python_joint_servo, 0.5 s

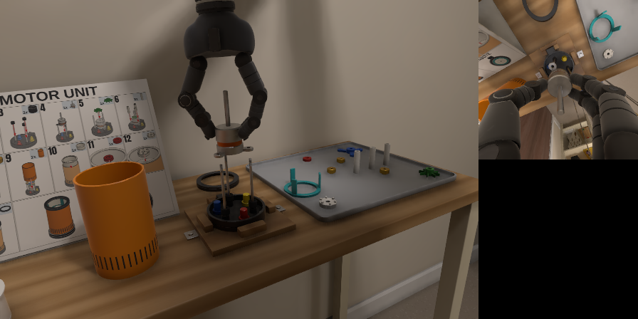R joints 99 24 -115 126 -69 -5 -30, 551 -47 189, -1 -1 -100, -77 -63 1, 37, tips 0 -30 176, 15 29 178, -15 29 178. Torso joints 898. Base. Camera 163 308 307, 68 -66 -32, -71 -70 -7
arm.servo_j([1.730, 0.418, -2.004, 2.193, -1.199, -0.084, -0.528])
arm.gripper.move(0.037)
arm.move_thumb(0.000, -0.030, 0.176)
arm.move_index(0.015, 0.029, 0.178)
arm.move_middle(-0.015, 0.029, 0.178)
torso.move(0.898)
base.move(0.000, 0.000, 0.000)

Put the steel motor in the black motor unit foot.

arm.servo_j([1.714, 0.418, -2.012, 2.184, -1.194, -0.101, -0.538])
arm.gripper.move(0.022)
arm.move_thumb(0.000, -0.012, 0.170)
arm.move_index(0.015, 0.014, 0.174)
arm.move_middle(-0.015, 0.014, 0.174)
